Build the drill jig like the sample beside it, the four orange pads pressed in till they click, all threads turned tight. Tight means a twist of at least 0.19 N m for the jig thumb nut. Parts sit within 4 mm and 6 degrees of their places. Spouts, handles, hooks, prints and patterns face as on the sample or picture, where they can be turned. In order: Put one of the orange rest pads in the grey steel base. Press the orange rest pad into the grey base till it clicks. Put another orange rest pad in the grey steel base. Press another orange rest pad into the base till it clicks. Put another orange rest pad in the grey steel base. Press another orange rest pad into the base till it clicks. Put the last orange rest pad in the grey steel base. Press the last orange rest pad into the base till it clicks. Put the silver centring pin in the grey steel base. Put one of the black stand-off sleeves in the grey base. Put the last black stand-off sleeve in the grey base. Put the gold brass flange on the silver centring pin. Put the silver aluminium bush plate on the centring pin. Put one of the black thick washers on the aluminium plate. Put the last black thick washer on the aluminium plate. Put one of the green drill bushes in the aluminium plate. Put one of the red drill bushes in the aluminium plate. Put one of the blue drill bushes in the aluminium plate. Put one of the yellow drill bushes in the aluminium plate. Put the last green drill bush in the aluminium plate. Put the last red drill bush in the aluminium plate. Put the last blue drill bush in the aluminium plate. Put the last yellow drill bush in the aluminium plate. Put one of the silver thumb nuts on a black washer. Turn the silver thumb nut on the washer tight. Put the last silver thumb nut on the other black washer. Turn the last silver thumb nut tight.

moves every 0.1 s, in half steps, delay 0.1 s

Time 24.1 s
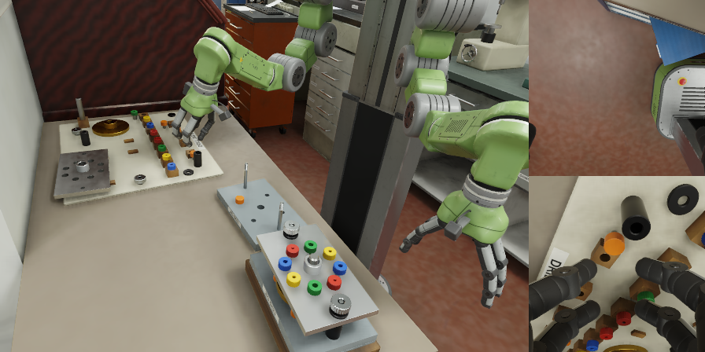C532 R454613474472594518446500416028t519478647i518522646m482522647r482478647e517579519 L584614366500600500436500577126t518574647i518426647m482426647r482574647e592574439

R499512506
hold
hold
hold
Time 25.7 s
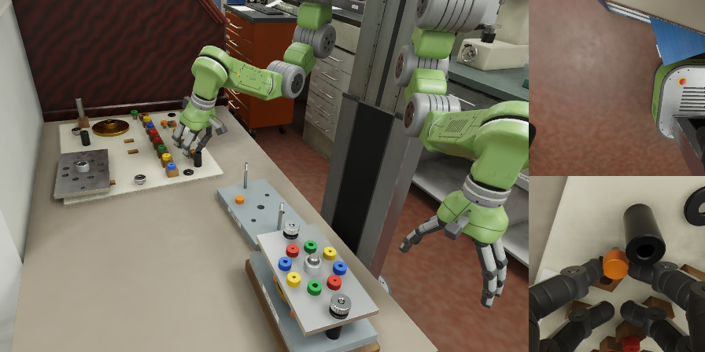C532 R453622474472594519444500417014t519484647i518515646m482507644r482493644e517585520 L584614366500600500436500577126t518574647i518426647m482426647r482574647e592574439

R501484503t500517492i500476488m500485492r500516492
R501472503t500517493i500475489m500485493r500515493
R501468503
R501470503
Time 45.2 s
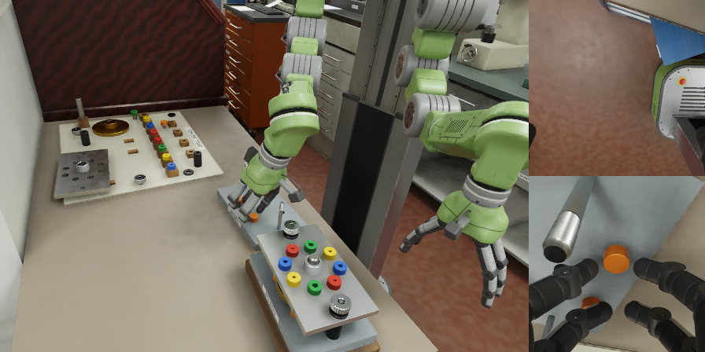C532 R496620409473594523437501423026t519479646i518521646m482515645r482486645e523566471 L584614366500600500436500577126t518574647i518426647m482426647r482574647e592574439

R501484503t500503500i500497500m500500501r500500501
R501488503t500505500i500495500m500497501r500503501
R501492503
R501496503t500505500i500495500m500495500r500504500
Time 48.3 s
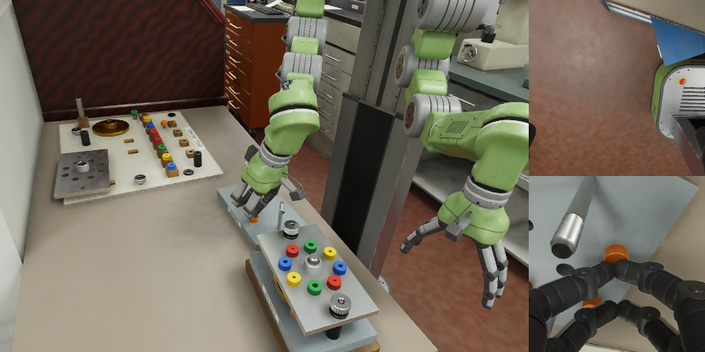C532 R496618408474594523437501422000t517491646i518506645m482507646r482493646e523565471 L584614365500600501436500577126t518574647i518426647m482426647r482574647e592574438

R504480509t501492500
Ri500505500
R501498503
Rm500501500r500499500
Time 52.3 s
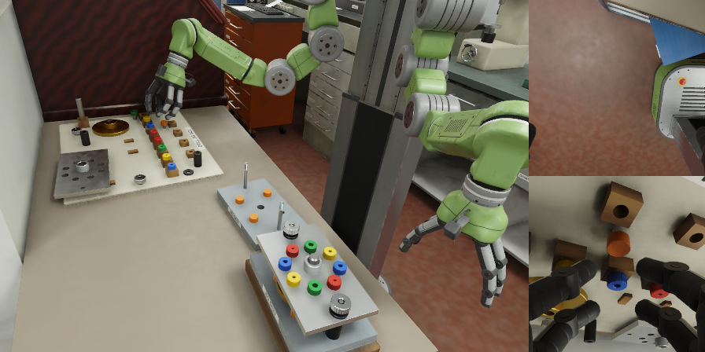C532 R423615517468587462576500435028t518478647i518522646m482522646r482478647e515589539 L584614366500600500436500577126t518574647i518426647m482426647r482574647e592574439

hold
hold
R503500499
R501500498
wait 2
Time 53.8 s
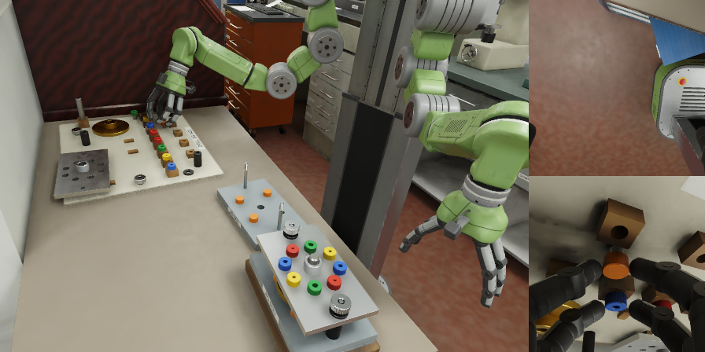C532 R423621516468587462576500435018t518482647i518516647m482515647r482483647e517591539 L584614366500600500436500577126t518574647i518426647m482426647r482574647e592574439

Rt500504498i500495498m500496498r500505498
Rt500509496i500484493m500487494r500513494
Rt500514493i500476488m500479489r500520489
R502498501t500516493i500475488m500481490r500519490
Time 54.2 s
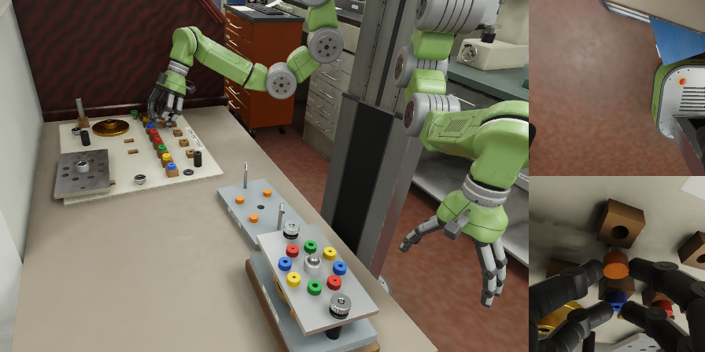C532 R423621516468587462576500435015t518484646i518515646m482507643r482492644e517591539 L584614366500600500436500577126t518574647i518426647m482426647r482574647e592574439

R502486501t500517493m500485493r500515493
R501472503t500516493
R501466503
R502468501
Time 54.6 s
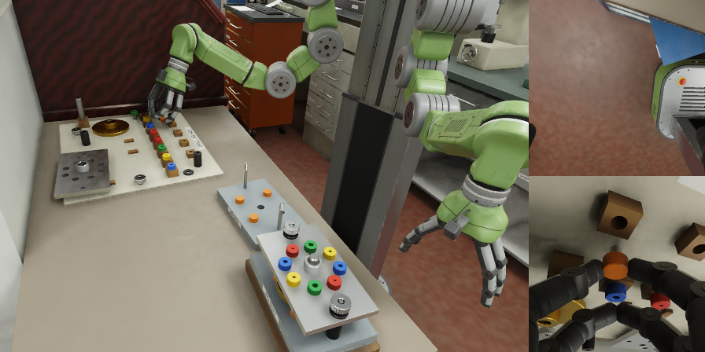C532 R423618517468587462576500435013t518485646i518514646m482505643r482494643e516591539 L584614366500600500436500577126t518574647i518426647m482426647r482574647e592574439

R502482501
R502492501
hold
hold
R502488492
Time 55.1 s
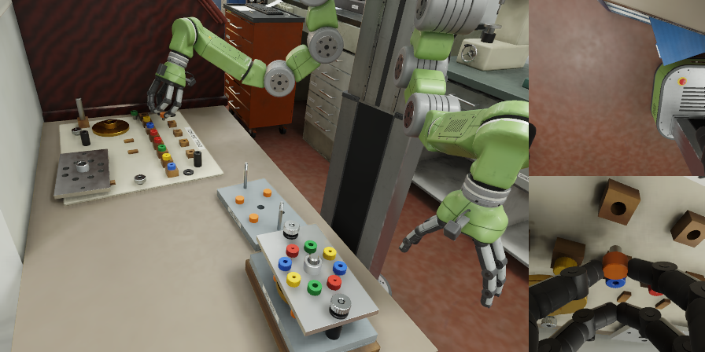C532 R423614516468587462576500435013t518485646i518514646m482505643r482494643e515590539 L584614366500600500436500577126t518574647i518426647m482426647r482574647e592574439

R503478479
R505474446
R508478413
R512480394
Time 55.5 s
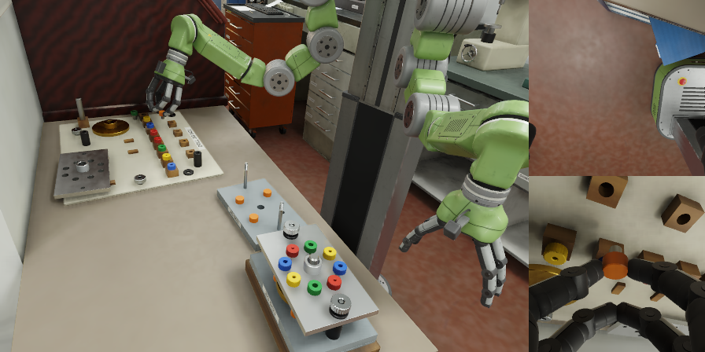C532 R424612513468587462576500435013t518485646i518514646m482505643r482494643e514589538 L584614366500600500436500577126t518574647i518426647m482426647r482574647e592574439

R515482389
R519484389
R524486392500502500500
R530484393
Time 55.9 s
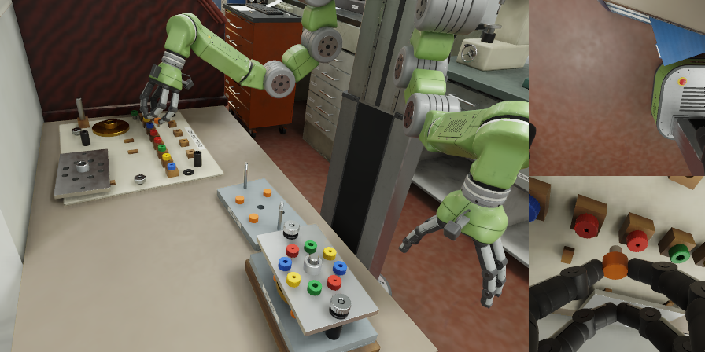C532 R426608488468587462576500435013t518485646i518514646m482505643r482494643e512589532 L584614366500600500436500577126t518574647i518426647m482426647r482574647e592574439

R535484393
R542484397497500501500
R547484400
R555482402
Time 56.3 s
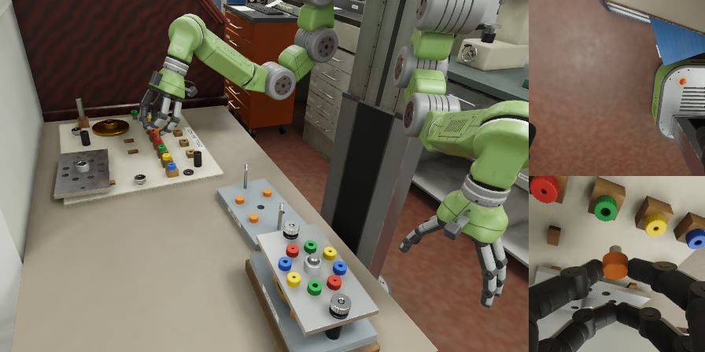C532 R433605466467587463575500434013t518485646i518514646m482505643r482494643e511588525 L584614366500600500436500577126t518574647i518426647m482426647r482574647e592574439

R562484406
R568484412500502500500
R574484418
R581482422
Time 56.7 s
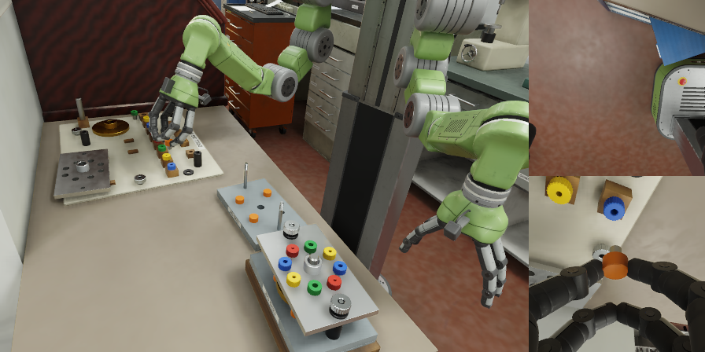C532 R445602446467587463575501434013t518485646i518514646m482505643r482494643e512586518 L584614366500600500436500577126t518574647i518426647m482426647r482574647e592574439

R586482429
R591482436498500499500
R595484441
R598486448
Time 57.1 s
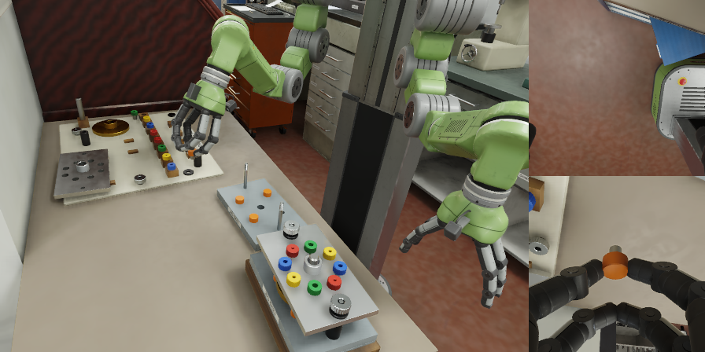C532 R460599432466587463574501433013t518485646i518514646m482505643r482494643e516585511 L584614366500600500436500577126t518574647i518426647m482426647r482574647e592574439

R601484451500502500500
R604484458
R606484463
R609488470498500499500
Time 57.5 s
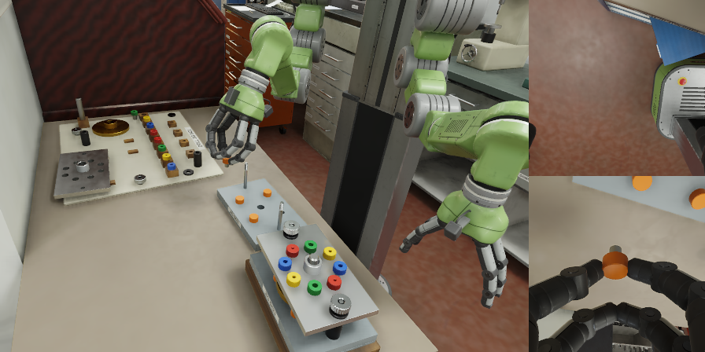C532 R484596420465587464573501432013t518485646i518514646m482505643r482494643e523583505 L584614366500600500436500577126t518574647i518426647m482426647r482574647e592574439

R607490473
R597508479
R582530484
R556560490e518514513
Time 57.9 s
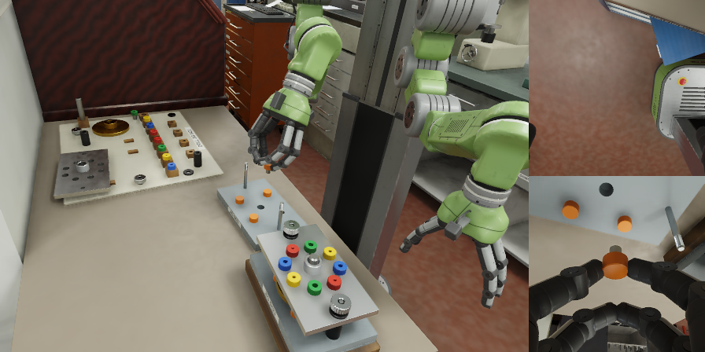C532 R505595414465586464573501432013t518485646i518514646m482505643r482494643e530582502 L584614366500600500436500577126t518574647i518426647m482426647r482574647e592574439

R530578496e509524521 Le500496500
R511578501
R503564504
R501544503
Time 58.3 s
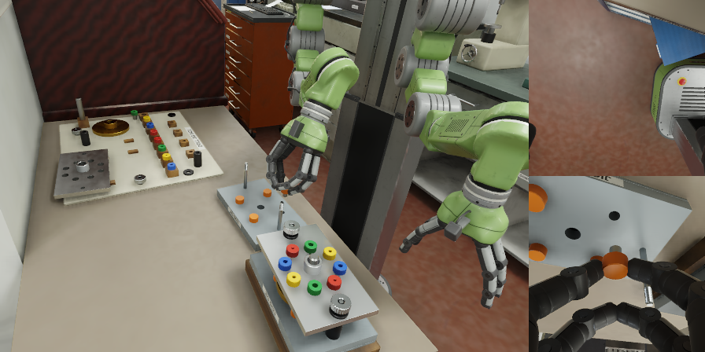C532 R513609412465587464573501432013t518485646i518514646m482505643r482494643e533586505 L584614366500600501436500577126t518574647i518426647m482426647r482574647e592574439

R498528503
R501512503
hold
hold
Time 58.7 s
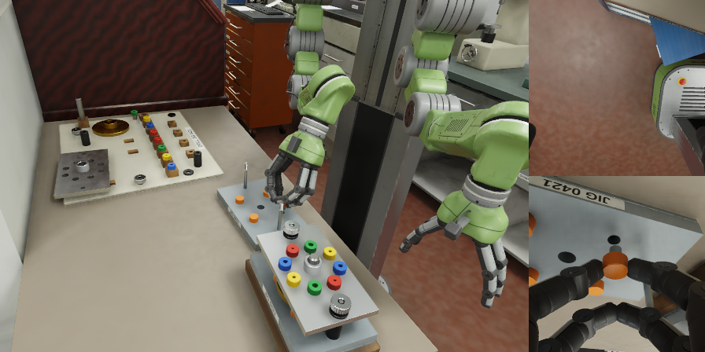C532 R513616412466587464573501432013t518485646i518514646m482505643r482494643e533589507 L584614366500600500436500577126t518574647i518426647m482426647r482574647e592574439

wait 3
R498498503
hold
R500498504
hold
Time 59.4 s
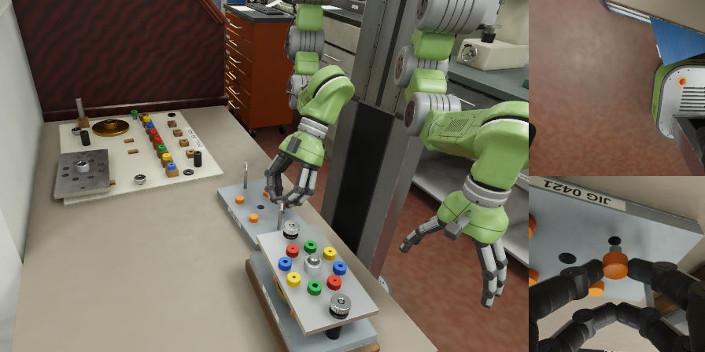C532 R513616412466587464573501432013t518485646i518514646m482505643r482494643e533589507 L584614366500600500436500577126t518574647i518426647m482426647r482574647e592574439

hold
R501504503501502503500
R499510502503502504500
R499512502501500503500
R501508503
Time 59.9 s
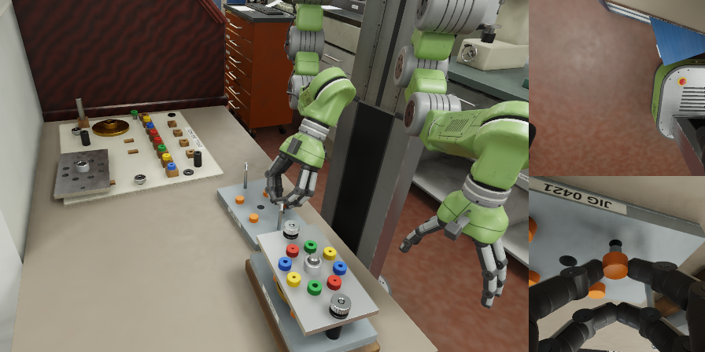C532 R513617412464586465573502432013t518485646i518514646m482505643r482494643e533589507 L584614366500600500436500577126t518574647i518426647m482426647r482574647e592574439

R501506503
R501506503
hold
hold
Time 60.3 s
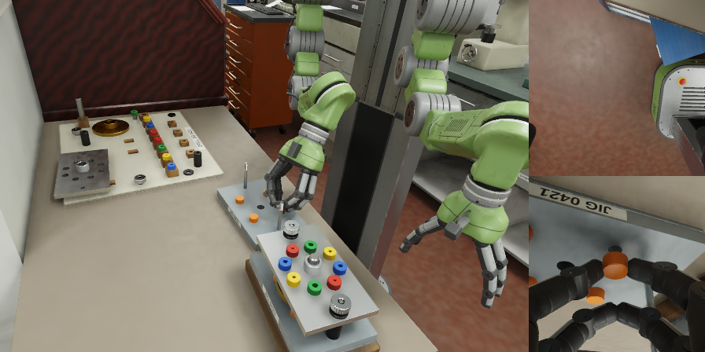C532 R513619412464586464573502432013t518485646i518514646m482505643r482494643e533590507 L584614366500600500436500577126t518574647i518426647m482426647r482574647e592574439

hold
R501502503t500521490i500470485m500480488r500521488
R500506504t500517492i500476489m500483491r500517491
Rt500506498i500491497m500494497r500506497
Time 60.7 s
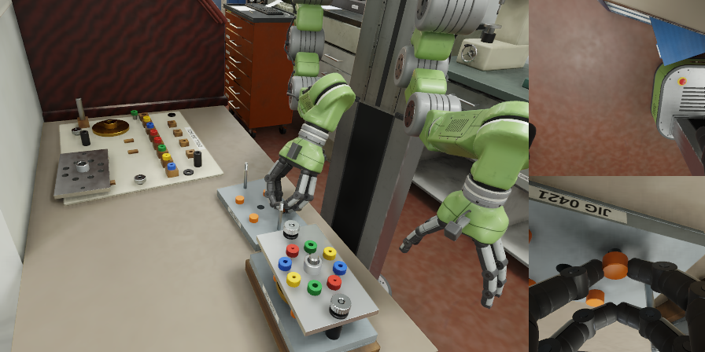C532 R513620412464586464573502432013t518485646i518514646m482505643r482494643e533590508 L584614366500600500436500577126t518574647i518426647m482426647r482574647e592574439

Rt500499500i500501500m500501500r500499500
R499496502t500498500i500501500m500501500r500498500
Rt500498500i500502500m500502500r500498500
Rt500498500m500502500r500498500
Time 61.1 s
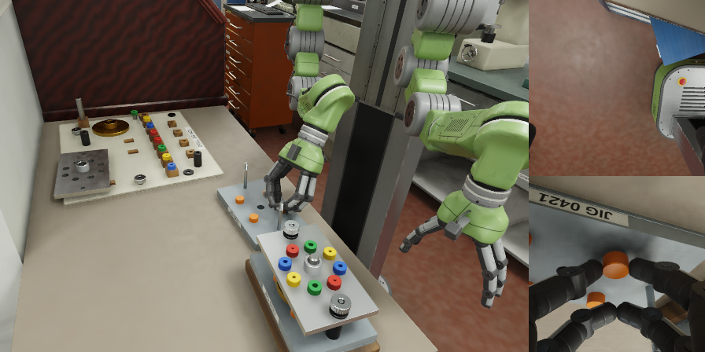C532 R513620412464586464573502432018t518482646i518516646m482507643r482492643e533590508 L584614366500600500436500577126t518574647i518426647m482426647r482574647e592574439

R501496503t500496500i500504499m500504500r500497500
R501490503t500497499i500503499m500504500r500496500
R500484504t500499500i500503500m500509502r500492502
R498484503m500509503r500491503
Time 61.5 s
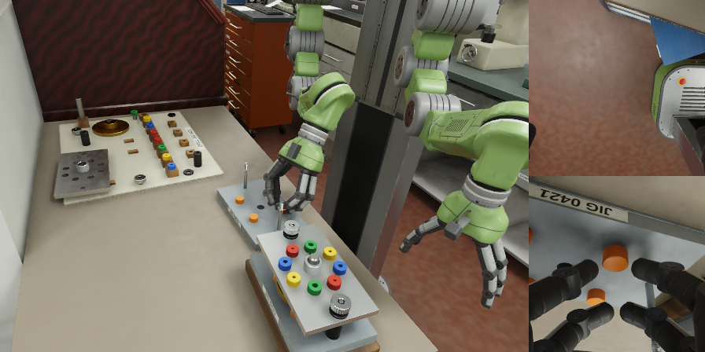C532 R513619412464586464573502432024t518479646i518519646m482510643r482489643e533590508 L584614366500600500436500577126t518574647i518426647m482426647r482574647e592574439

R497486505i500499501m500504503r500497503
R498488503t500504501i500496501m500500502r500501502
R501492503m500497501
Rt500504500i500495500m500496500r500505500
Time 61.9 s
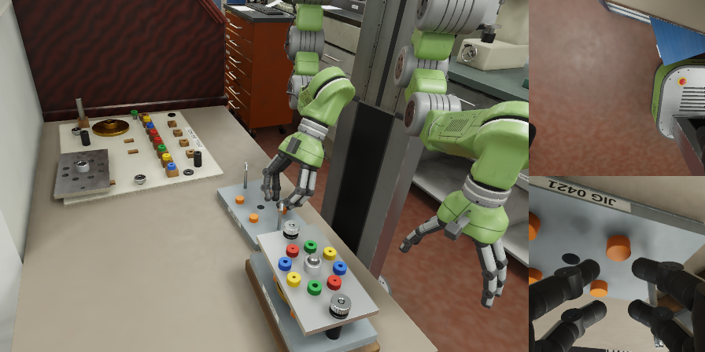C532 R512616412464586464573502432021t518481647i518518647m482516646r482484647e533589507 L584614366500600500436500577126t518574647i518426647m482426647r482574647e592574439

R501498503t500506500i500494500m500495500r500505500
Rt500506500i500494500m500495500r500505500
R501500503i500495500m500496500r500505500
R501502503t500505500i500494500m500495500r500506500
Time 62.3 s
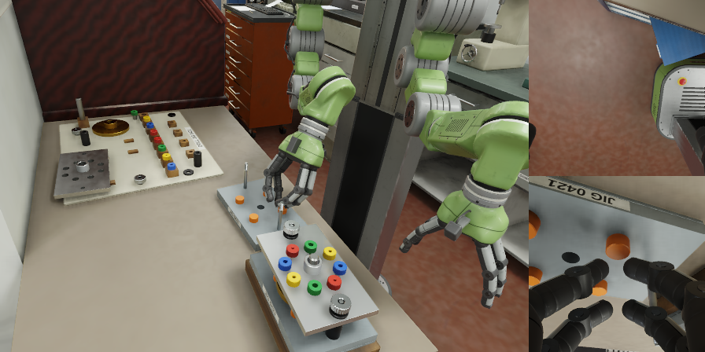C532 R513616412464586464573502432008t518488647i518512647m482511647r482489647e533589507 L584614366500600500436500577126t518574647i518426647m482426647r482574647e592574439

R501504503t500505500i500494500m500495500r500506500
R501510503t500505500i500494500m500495500
R501516503t500502499i500497499m500498499r500503499
R501518503t500510495i500486493m500486493r500515492
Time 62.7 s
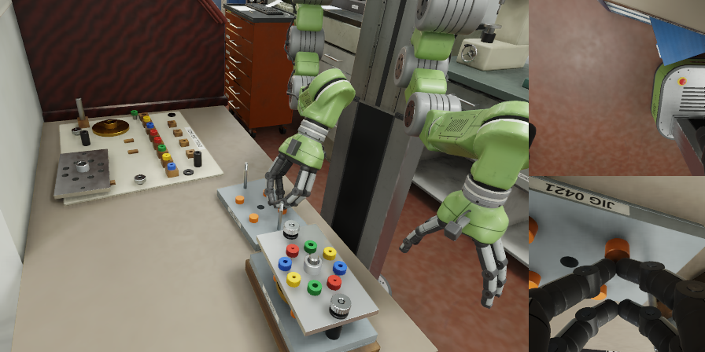C532 R513617412464586464573502432000t518493647i518506647m482507647r482494648e533589507 L584614366500600500436500577126t518574647i518426647m482426647r482574647e592574439

R497524505502500501500t500515492i500480489m500479489r500522488
R497526505t500511496i500487494m500486494r500515493
R500528504t501507498i500493498m500491497r500510497
R500530504m500491496r500510496
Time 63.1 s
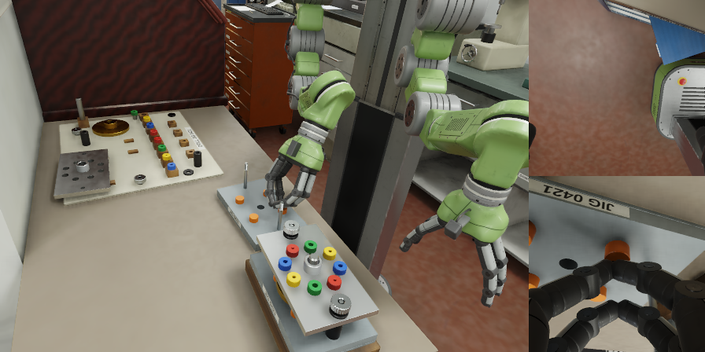C532 R513618412464586464573502432000t518492647i518503644m482506646r482495646e533590507 L584614366500600500436500577126t518574647i518426647m482426647r482574647e592574439

R499534506t501509496i500493498m500489495r500512494
R499536506t500510496i500492498m500487494r500513494
R499540506t500512495i500491498m500486494r500514493
R499542506i500490497m500485493r500515492
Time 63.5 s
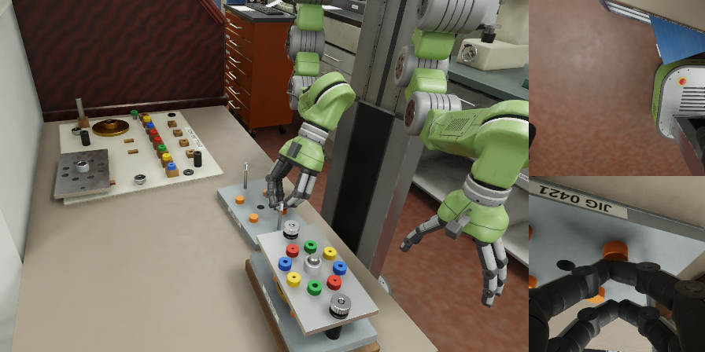C532 R513619412464586463573502432000t518491647i518502643m482507647r482495647e533590507 L584614366500600500436500577126t518574647i518426647m482426647r482574647e592574439

Rt501513494i500489496m500483492r500517491
R498544508t501514494i500488496m500482491r500518491
Rt501515493i500486495m500481490r500519490
Rt501516493i500485494m500480489r500520489
Rt501517492i500484493m500479488r500521488
R498542508t501518492i500483493m500478488r500522487
R498530508t501519491i500482492m500477487r500524486
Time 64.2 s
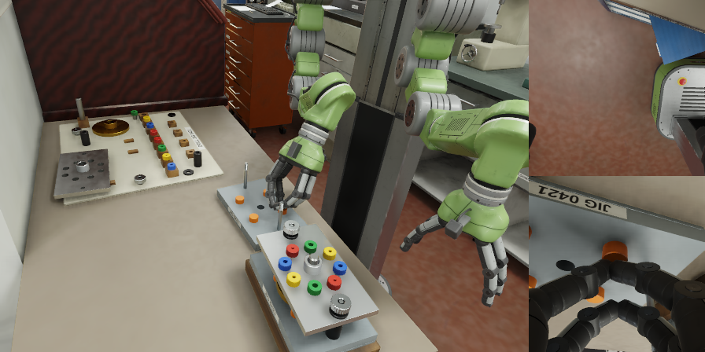C532 R513619412463586463573502432000t518491647i518501643m482506646r482496647e533590507 L584614366500600500436500577126t518574647i518426647m482426647r482574647e592574439

R498518508
R498500508t501511494i500490496m500485492r500514491
R499484506t500497498i500507501m500503498r500496498
R499474506t500487500i500518502m500515500r500484500
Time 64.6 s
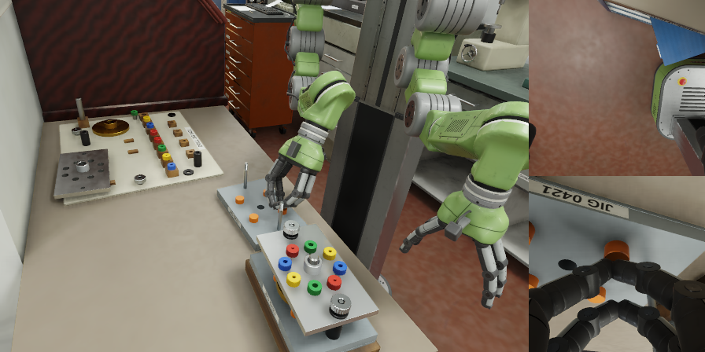C532 R513618412464587465573503432000t518492646i518503644m482506646r482495646e533590507 L584614366500600500436500577126t518574647i518426647m482426647r482574647e592574439

R500470504t500486501i500519503m500516501r500483501
R502480505t500489501i500515502
hold
Ri500503500
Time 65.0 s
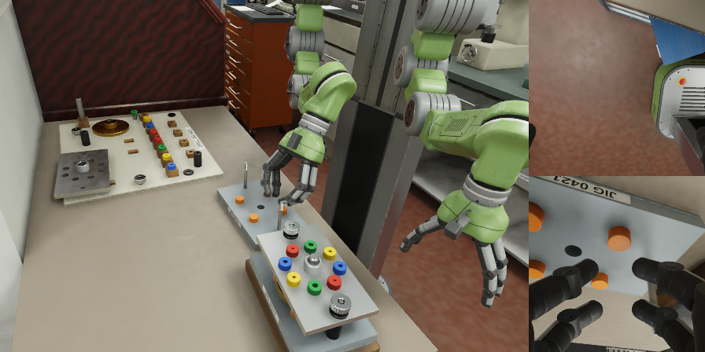C532 R513614413464586465573503432026t518478647i518520647m482521647r482479647e533588506 L584614366500600500436500577126t518574647i518426647m482426647r482574647e592574439

hold
hold
hold
R497482505t500502499i500497499m500496499r500504499
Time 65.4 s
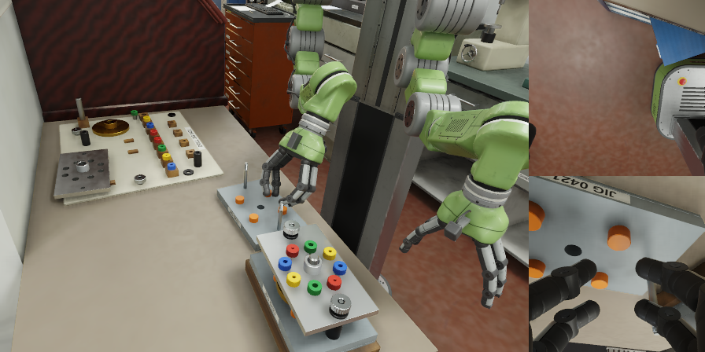C532 R512614412464586465573503432028t518478647i518522647m482522647r482478647e533588506 L584614366500600500436500577126t518574647i518426647m482426647r482574647e592574439

R490466510500502500500t500506498i500492497m500491497r500509497
R466452524501504498500t500501499i500498499m500497499r500503499
R441450540501506498500t500499501i500501501m500502501r500498501
R421458554501508498500
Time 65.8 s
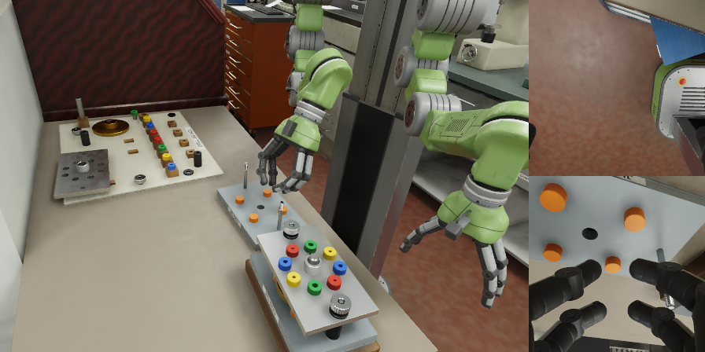C532 R510608414464586465572503431019t518482645i518517645m482516645r482484645e532587506 L584614366500600500436500577126t518574647i518426647m482426647r482574647e592574439

R412474563502512497500t500499501r500497501
R406484564504514497500
R406490564504514497500
R406494564503512499500
